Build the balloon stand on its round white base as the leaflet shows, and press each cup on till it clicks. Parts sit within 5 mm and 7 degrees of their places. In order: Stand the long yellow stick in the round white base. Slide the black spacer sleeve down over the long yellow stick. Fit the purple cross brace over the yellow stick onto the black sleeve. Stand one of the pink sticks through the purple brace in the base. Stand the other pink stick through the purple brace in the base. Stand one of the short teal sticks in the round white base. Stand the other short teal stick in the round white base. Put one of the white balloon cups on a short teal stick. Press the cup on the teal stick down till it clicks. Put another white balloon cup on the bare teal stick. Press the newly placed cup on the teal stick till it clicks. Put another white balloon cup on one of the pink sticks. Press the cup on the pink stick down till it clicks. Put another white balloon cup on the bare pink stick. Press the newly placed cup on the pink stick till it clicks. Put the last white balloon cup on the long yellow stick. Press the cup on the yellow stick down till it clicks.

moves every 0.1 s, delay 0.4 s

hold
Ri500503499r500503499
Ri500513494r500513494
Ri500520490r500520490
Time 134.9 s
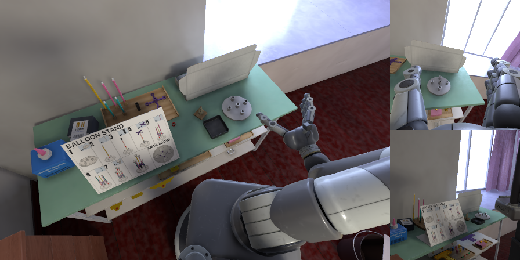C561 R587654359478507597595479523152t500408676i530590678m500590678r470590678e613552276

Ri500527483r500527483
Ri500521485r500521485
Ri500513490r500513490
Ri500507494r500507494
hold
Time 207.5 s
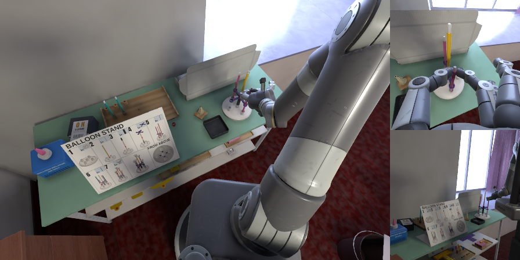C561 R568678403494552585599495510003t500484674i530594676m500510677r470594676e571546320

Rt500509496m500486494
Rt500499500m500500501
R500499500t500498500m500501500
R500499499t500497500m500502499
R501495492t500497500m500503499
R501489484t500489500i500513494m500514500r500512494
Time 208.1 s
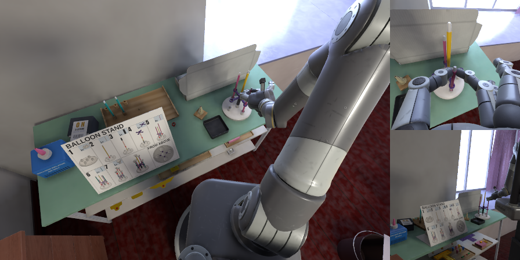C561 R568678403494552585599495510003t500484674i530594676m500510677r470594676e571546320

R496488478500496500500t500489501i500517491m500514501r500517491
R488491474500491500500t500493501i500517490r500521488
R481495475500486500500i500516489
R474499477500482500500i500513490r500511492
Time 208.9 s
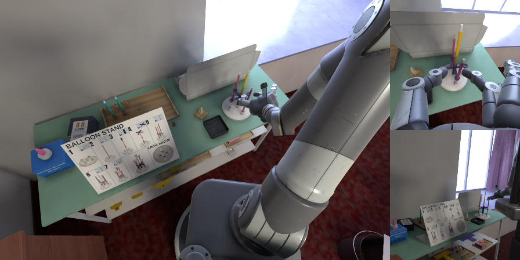C561 R563673391484552584597495522032t500471676i530615665m500526678r470616664e572541312

R449496494500483500500e484498506
R447494499500486500500
R448493504500489500500
R449491508500491500500
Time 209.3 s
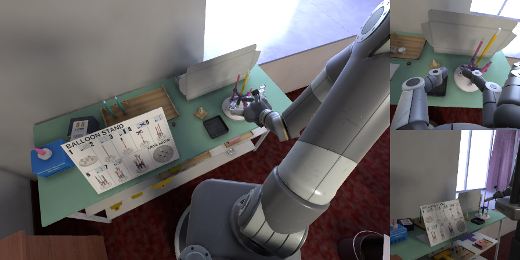C561 R548674383461553576588495548033t500471676i530625657m500527678r470624657e573540311

R448490511499493500500
R449489514499495500500
R449489515500495500500e476498504
R450490516501495500500e476500505
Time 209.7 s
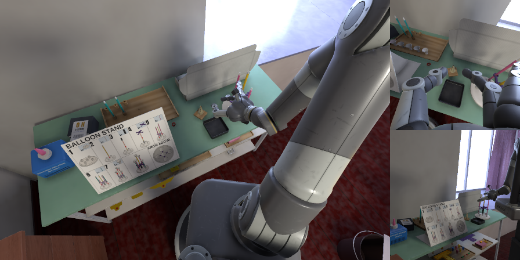C561 R525672382446553566575494566033t500471676i530624657m500527678r470624657e566539313

R450491517500495500500e479502506
R450492517500494500500e482504508
R450493517500493500500e484506511
R450496516500493500500e484509513
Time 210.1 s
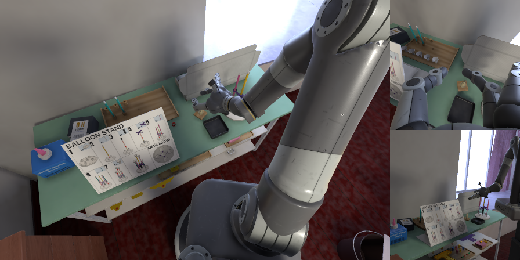C561 R502667388440553560569495572033t500471676i530624657m500527678r470624657e556538315

R449498516500492500500e485512516
R449501515500491500500e485516518
R449505514500491500500
R450509512501491500500
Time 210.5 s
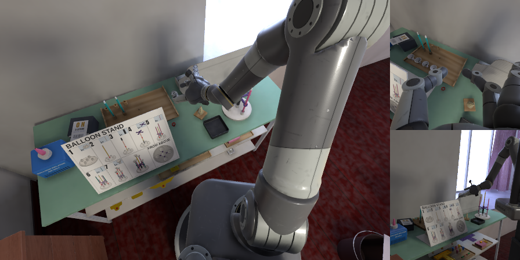C561 R479664395435553554562495579033t500471676i530624657m500527678r470624657e547539318

R450513509501491500500
R451518506500490500500e482529524
R452522503500490500500
R454526502500491500500
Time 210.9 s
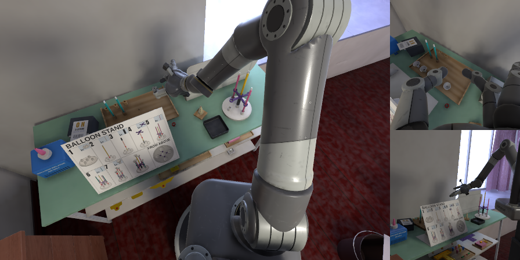C561 R456664401428553545551495586033t500471676i530624657m500527678r470624657e541546326

R456529500500491500500
R458530499500491500500
R463528499500493500500e476534513
R471525499501495500500e477528509
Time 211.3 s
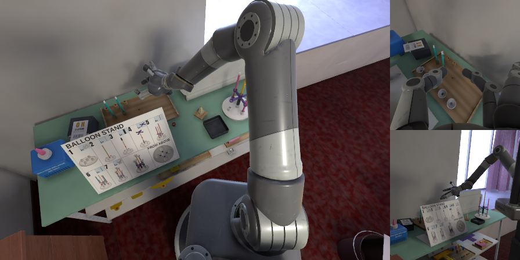C561 R433672404422553534537495593033t500471676i530624657m500527678r470624657e533559337

R479519499501496501500e483522506
R487513500e490516504
R494507501500500500500
hold
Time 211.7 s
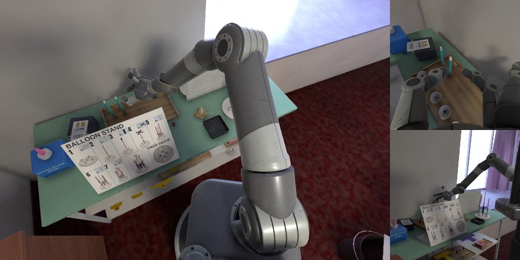C561 R415684404419554523525495597033t500471676i530624657m500527678r470624657e524575345

hold
hold
hold
hold
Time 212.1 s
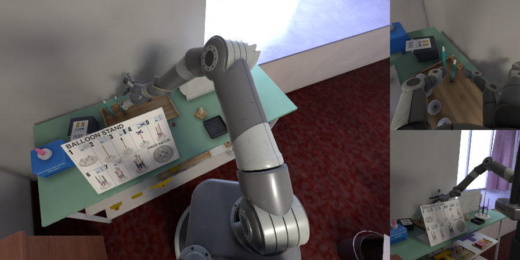C561 R408691404418553520521495598033t500471676i530624657m500527678r470624657e518583347

R494505501t500505500m500495500
R487510502
R483513502500499500500t500505500m500495500
R485511503t500505500m500495500
R488508502t500505500m500495500
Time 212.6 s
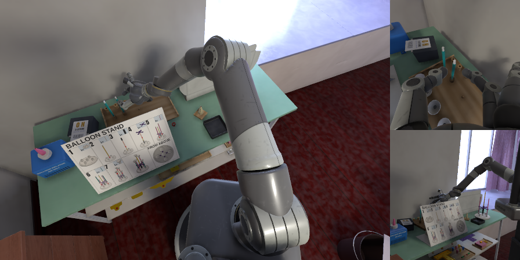C561 R408690404418553521521495598033t500471676i530624657m500527678r470624657e518582347

R492505502t500505500m500495500
R496503501t500505500m500495500
Rt500505500m500495500
Rt500505500m500495500
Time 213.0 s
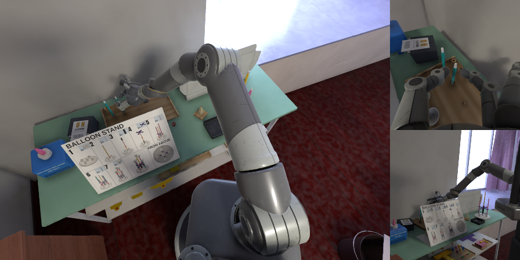C561 R401695405418553520520495598022t500476676i530624657m500521678r470624657e513589348

Rt500505500m500495500
Rt500504498m500493497
R500498500t500514493i500497503m500477488r500494505
R500489500t500523488i500493506m500464478r500493506
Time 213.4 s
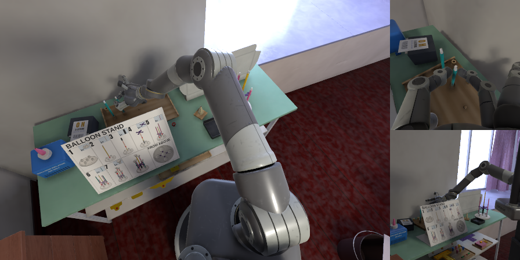C561 R399697405418553520520495598010t500482676i530624657m500515678r470624657e511591348

R501479500t500526486i500491508m500461476r500492506
R505473500i500492506r500492506
R512471501i500491506r500492506
R525470503500501500500i500494504r500492505
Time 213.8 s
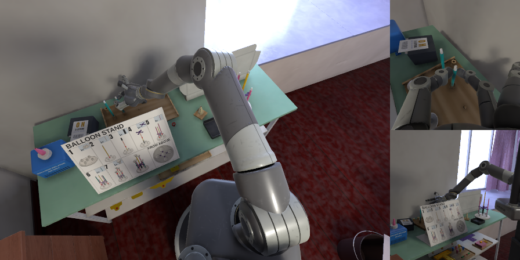C561 R399697405418553520520495598004t500485675i530624658m500512678r470623658e511591348

R537470505r500492505
R544471504500501500500r500492505
R546472504r500492505
R546473503500501500500i500504498r500492504
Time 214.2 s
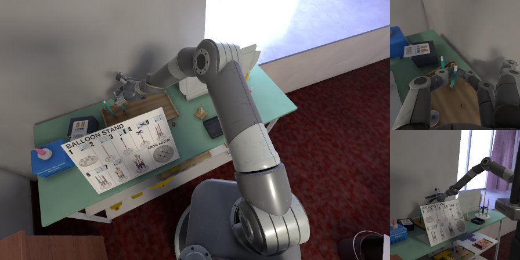C561 R402686406418553520521495598003t500486675i530610669m500512677r470613666e514582345

R548474503499501500500
R548475501499501500500r500495502
R548476500500501500500
R549478500500501500500i500499500r500497501
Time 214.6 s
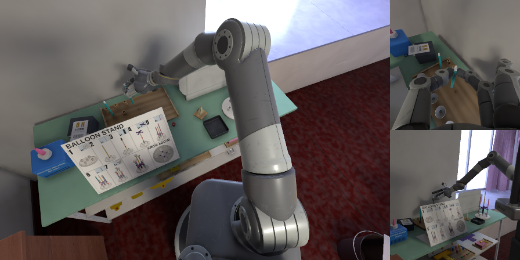C561 R419673408418553523523494597003t500486675i530604673m500512677r470603672e526568342

R550480501499501500500
R551483505499501500500i500497502
R552487508500501500500i500495503
R552490512500501500500
